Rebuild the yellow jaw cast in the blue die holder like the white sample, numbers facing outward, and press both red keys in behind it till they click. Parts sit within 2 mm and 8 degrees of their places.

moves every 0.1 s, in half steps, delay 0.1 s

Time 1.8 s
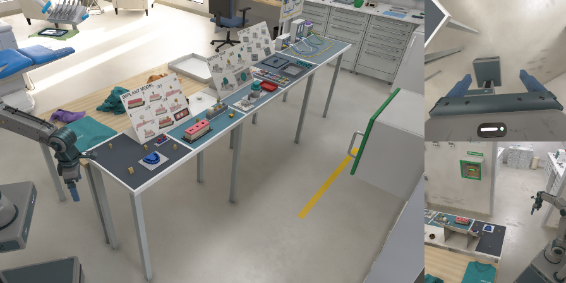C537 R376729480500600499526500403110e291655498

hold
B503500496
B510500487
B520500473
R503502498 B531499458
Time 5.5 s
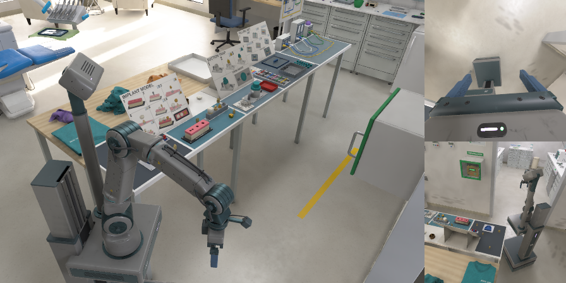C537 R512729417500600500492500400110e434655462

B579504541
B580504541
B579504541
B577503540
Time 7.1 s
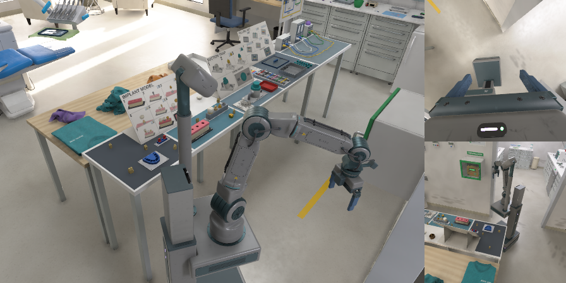C537 R627729476500600499532499405110e539655487

B521501511
B515501507
B508501503
B503501502
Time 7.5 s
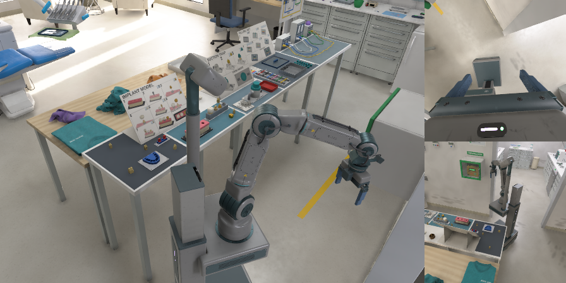C537 R635729481500600499535499406110e548655492

B500501503
B501501506
B502501508
B503501510
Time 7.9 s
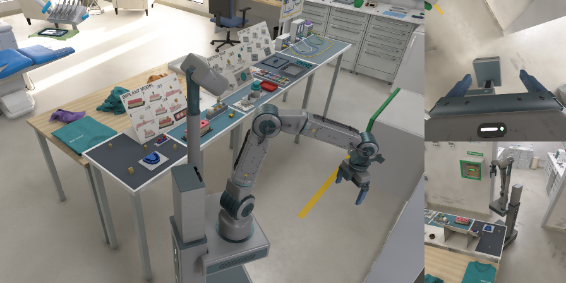C537 R635729482500600499535500406110e549655492

B504501510
B505501511
B505501511
B506501512
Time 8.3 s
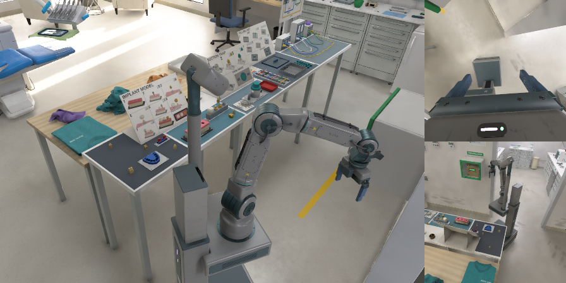C537 R637729487500600499538500408110e550655493

B506501514
B507501515
B507501515
B508501517
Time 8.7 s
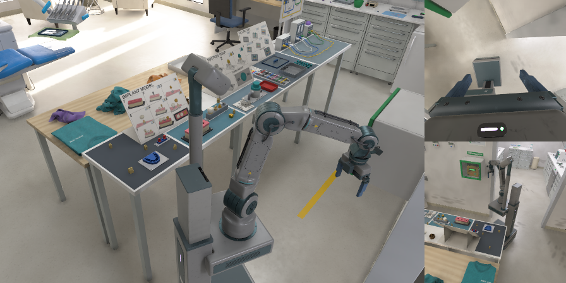C537 R639729493500600499542500409110e551655496

B508501517
B508501518
B508501517
B508501518
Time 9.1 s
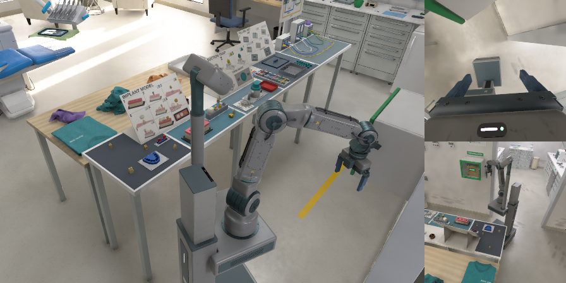C537 R641729500500600499546500411110e554655499

B508501518
B507501517
B507501517
B507501516
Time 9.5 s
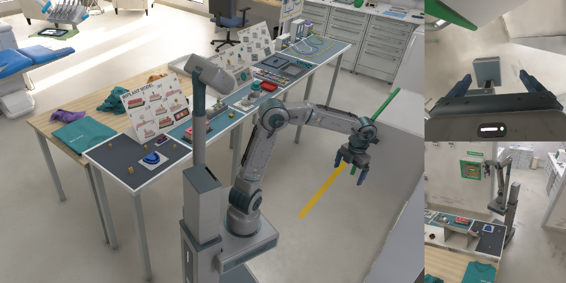C537 R643729508500600499551499414110e556655502

B507501517
B506501514
B506501513
B505501512
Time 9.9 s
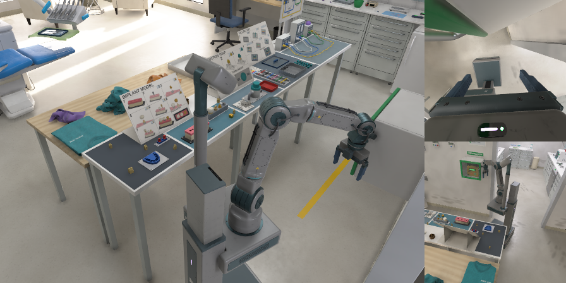C537 R644729514500600499555499416110e557655505

B504501511
B503501509
B503501509
B502501507
